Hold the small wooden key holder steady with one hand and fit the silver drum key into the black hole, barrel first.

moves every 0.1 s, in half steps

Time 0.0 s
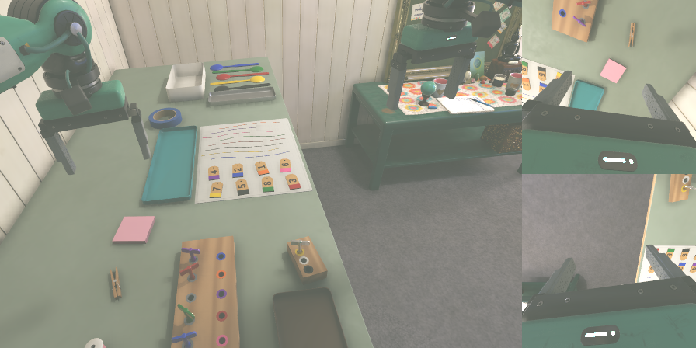C539 R574568386499600500405500470110e653525336 L437576357500600500405500469110e399534274

R501498497500500500492 L501498497500500500496
R492504490502494504500 L514502501497500499500
R481514478507486508486 L538508507492500498490
R470526466512480514500 L563514515488500495500
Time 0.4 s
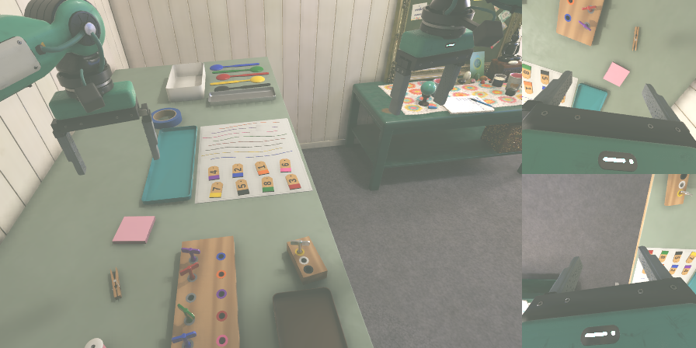C539 R572569384497600502406498465088e654526336 L441577358501600497405500469110e401534277

R461534458515472519483 L582520521485500494483
R452542451517466523500 L597524522481500495500
R448546447518464524484 L604528523478500494490
R445550446521462525500e522532490 L608530522480500493500e582516578
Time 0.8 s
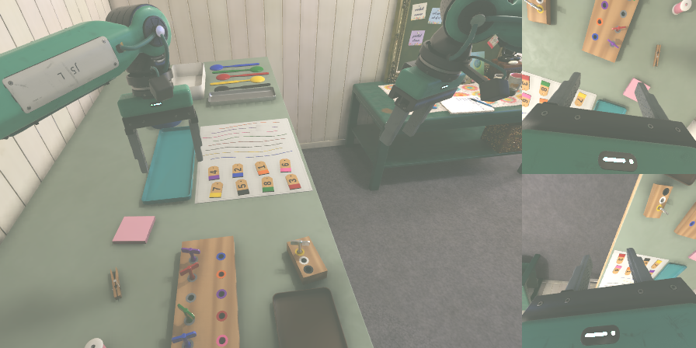C539 R560580373477596513421489440054e660533333 L464583364506598481405500469085e414537292

R443550447521462525483e518530492 L608532522480500493493e587518571
R441552446519462526500e514538497 L607536521480500493500
R441556450519460526489e509538500 L606540519480500493495
R443558454519460526500e505540502 L601546517480500493500
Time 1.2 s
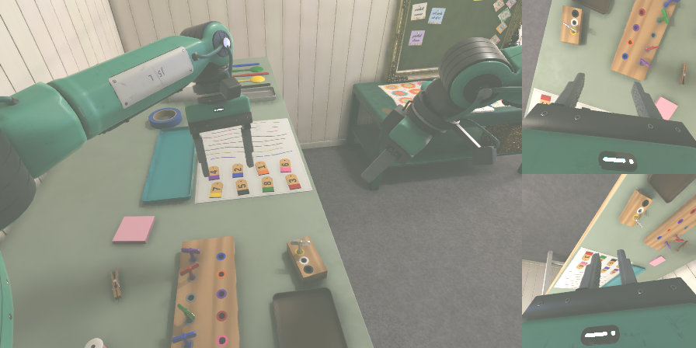C539 R548592362455587517445487418026e663540332 L488592370511593466405500469073e433542306

R443560454519462526500 L601552513477500492500
R443562458519462526500 L595560507477500492500
R444566465521460525500 L590568501480500493500
R445566471521462525500 L574574493483500494500
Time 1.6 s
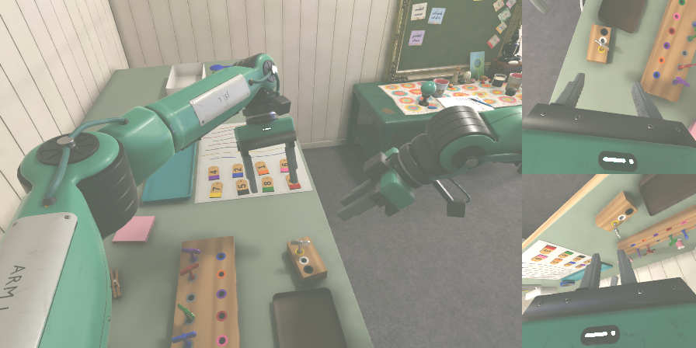C539 R536606354435575512473493404026e663550333 L509606371516585450405500469073e455553315

R452562479517466523500e480526518 L554576486483500494500
R460552485512472518500 L536566482485500494500
R470540491509480513500e448412533 L520550482491500496500
R485524497507488508500e448412526 L506530485495500498500
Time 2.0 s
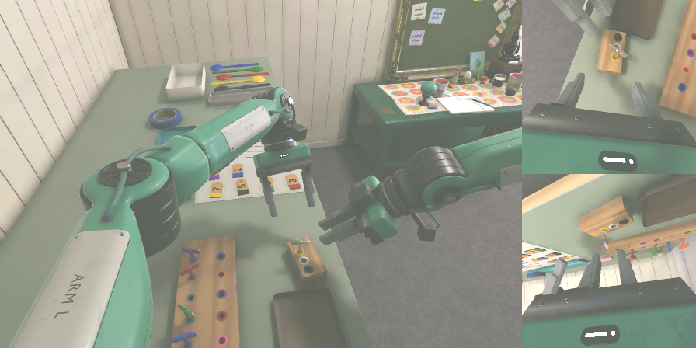C539 R529616351424565505492499400026e656545339 L516620369519579442405500469073e465563317

Re478456510 L500512491
R501502497
hold
hold
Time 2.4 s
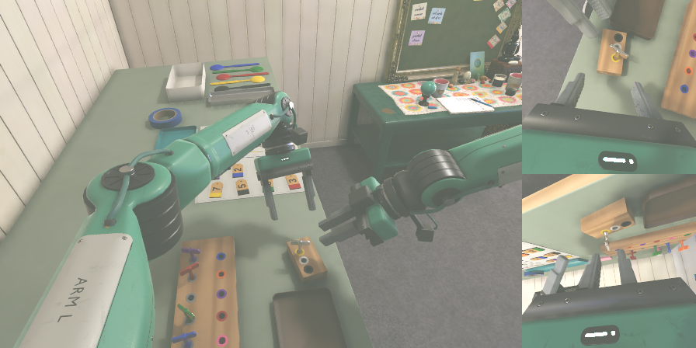C539 R529617352424564505493500400026e654540340 L516620368519579441405499469073e465565317

hold
hold
R496496493 L495496496
L494494494
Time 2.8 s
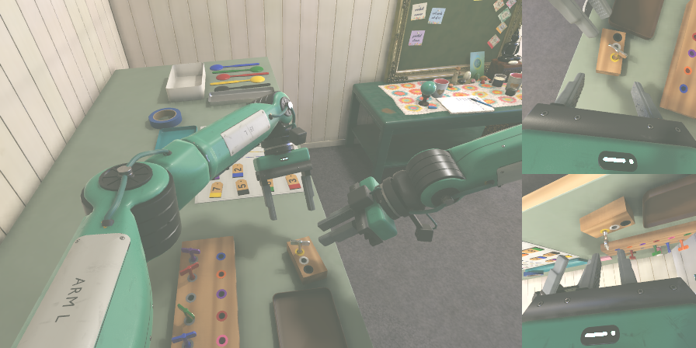C539 R528617351424564505493500400026e653540340 L515620368519579441405499469073e465565317

R497498495
L498498496
hold
hold
R492502498502502499500 L501506490
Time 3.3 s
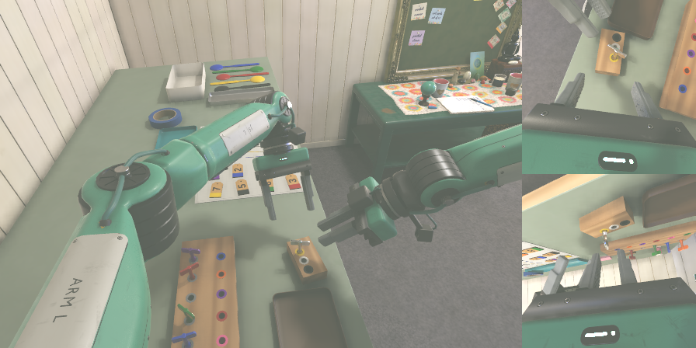C539 R528617351424564505493500400026e653540340 L515620368519579441405500469073e464565317

R485508502503504501496 L506518483
R480516504501504502500 L509532475499500498500
R475520505500506500494 L513542465
R471522505500506500500 L511544462
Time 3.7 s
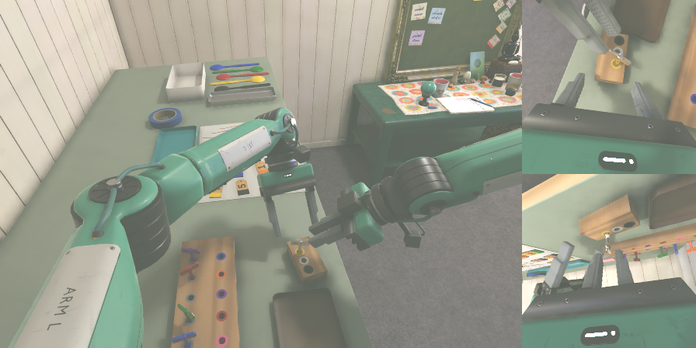C539 R523621352424564508489500401020e651547342 L518628362519578441405500469073e461569316

R470522503500506500500 L508540466502500499500
R471520502 L506530474
R475518500 L502518483500500500464
R482512501 L503508489
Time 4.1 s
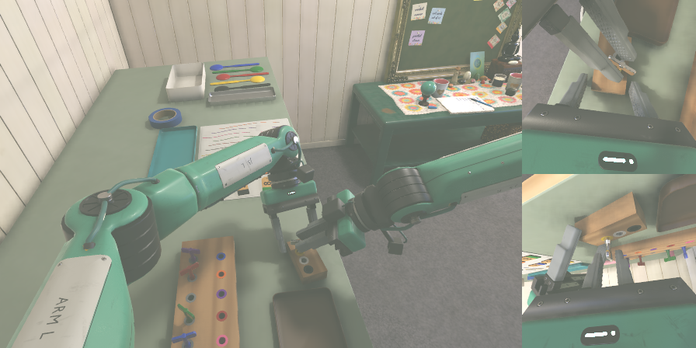C539 R518626353424564509488500401020e646554345 L519634358519579441405500469055e457573314

R488508500 L502502495
R493502499
R496500497
hold
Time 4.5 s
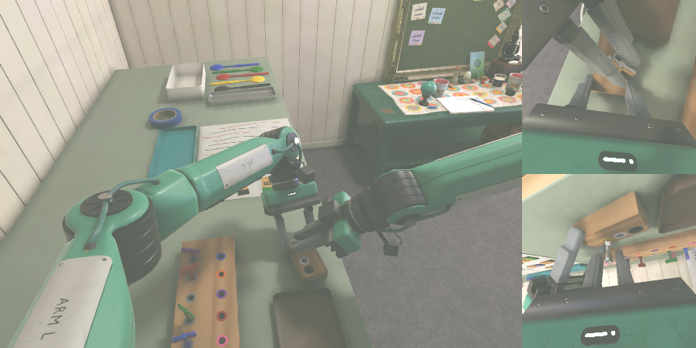C539 R517627353424564509488500401020e644556346 L519634357519579441405500469049e457573314

R499500498503500501480
hold
hold
hold
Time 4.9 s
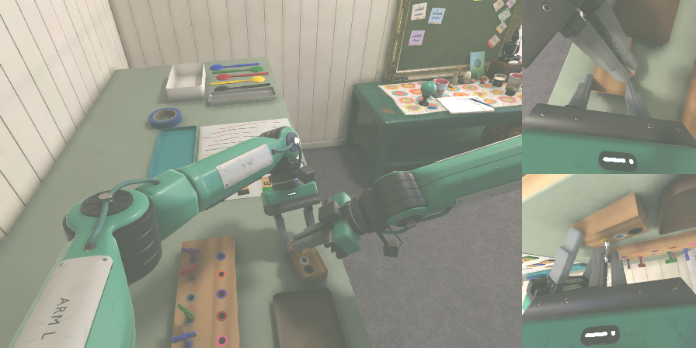C539 R517627353424564510488501401007e645557346 L519634358519579441405500469049e457573314

hold
hold
R499488498
R499478498
R501472497
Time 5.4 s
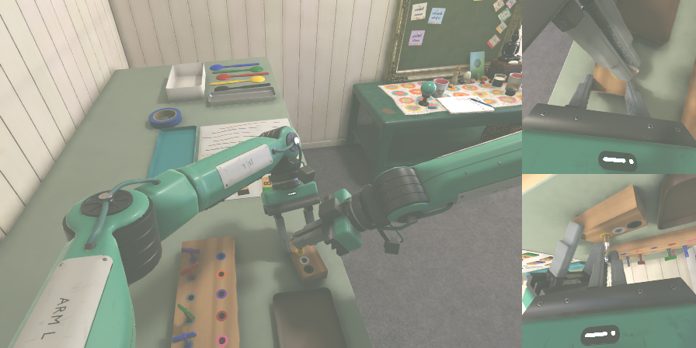C539 R517624353424564510488501401007e645555346 L519634358519579441405500469049e457573314

R500470496
R501474493
R503480485
R506488469
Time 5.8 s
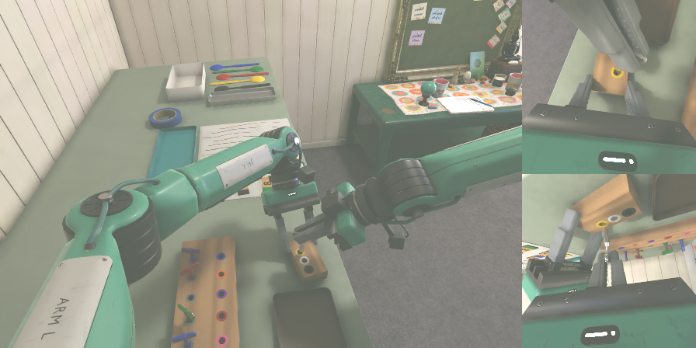C539 R517619351424564510487501401007e646552345 L519634358519579441405500469049e457573314

R511494457
R509500458
R508506466
R504506477
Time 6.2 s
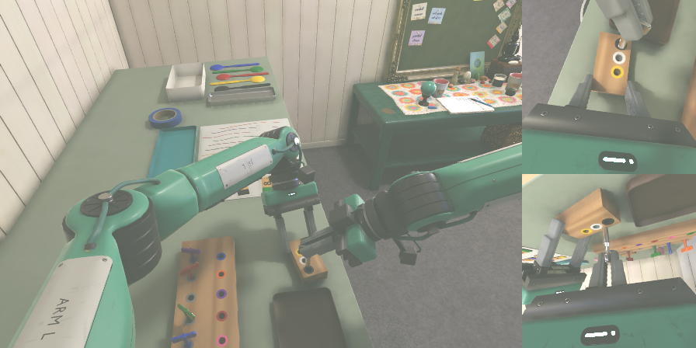C539 R519620344424564510488501401007e650556343 L519634357519579441405500469049e457573314

R502504487
R499502494
hold
hold
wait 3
